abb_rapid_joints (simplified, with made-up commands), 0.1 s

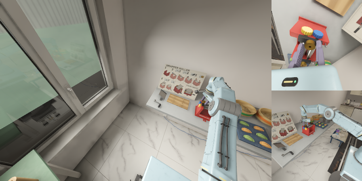R joints 2 68 -1 36 -26 90 28, 775 -28 146, 0 0 -100, 84 54 0, 35. Torso joints 575. Base. Camera 13 226 749, 64 37 -67, 50 -87 0
MoveAbsJ [2.0,68.2,-0.9,36.1,-25.5,89.9,28.1], v10, fine, tool0;
g_MoveTo 35.1;
Set_torso [574.8];
Set_base [0.0,0.0,0.0];

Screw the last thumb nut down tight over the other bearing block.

MoveAbsJ [3.0,66.6,3.5,39.8,-28.7,87.6,3.7], v200, fine, tool0;
Set_base [0.0,-0.1,0.0];
